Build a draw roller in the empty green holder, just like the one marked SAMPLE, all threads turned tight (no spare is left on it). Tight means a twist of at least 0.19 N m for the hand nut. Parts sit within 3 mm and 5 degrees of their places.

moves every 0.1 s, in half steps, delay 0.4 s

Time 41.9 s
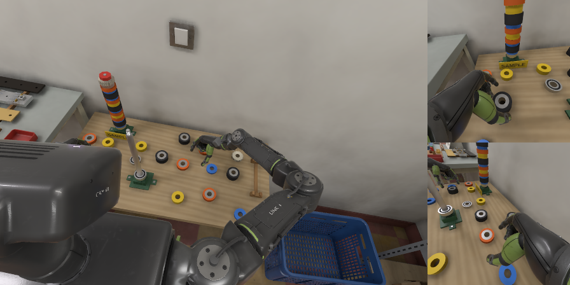C553 R511698377459587472445501583047t515504624i515589626m506543574r490540566l479539560e577628309 L396704376549587507515500401049t515497624i515409625m506456574r490460566l479461560e330635294

R510508501
R502502498
R500498498500500500500
hold
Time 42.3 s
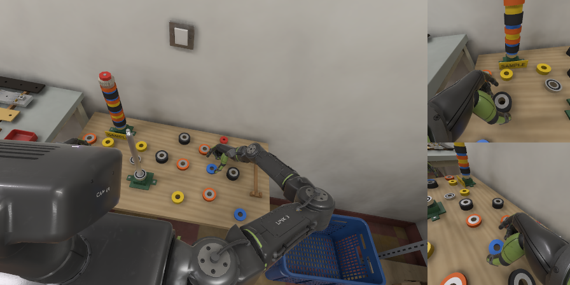C553 R526706376455587479459501591047t515504624i515589626m506543574r490540566l479539560e581631301 L397704376549587507515500401049t515497624i515409625m506456574r490460566l479461560e330635294

hold
hold
R498498500
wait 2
R500496498
hold
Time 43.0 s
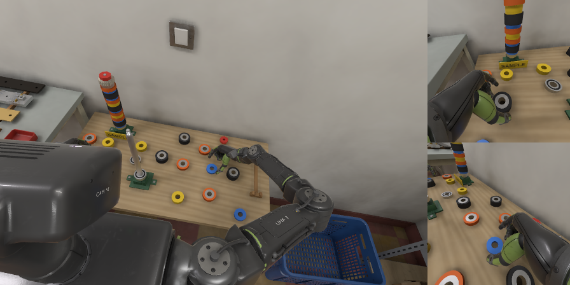C553 R527707376454587479459501591047t515504624i515589626m506543574r490540566l479539560e581632301 L397704376549587507515500401049t515497624i515409625m506456574r490460566l479461560e330635294

hold
R500508498t500505500i500498499
R500518498
R500530498i500497500
